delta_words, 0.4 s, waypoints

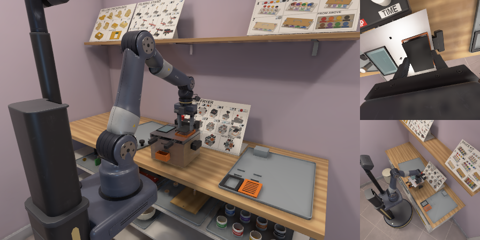R 28 373 1029, 0 100 0, 86 0 -52, 59. Base. Camera 563, 0 31 95, 100 0 0

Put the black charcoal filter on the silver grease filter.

R left 1 down 7 close 10 B500500500
